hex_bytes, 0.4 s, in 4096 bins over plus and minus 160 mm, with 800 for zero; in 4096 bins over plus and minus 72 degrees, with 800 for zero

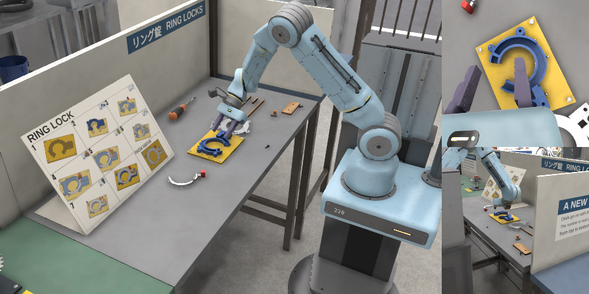R -17 755 1248, -53 65 -54, -71 1 71, 50. Camera 1679, 0 55 83, 100 0 0

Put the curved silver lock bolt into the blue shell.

99765197269F7F7943A17
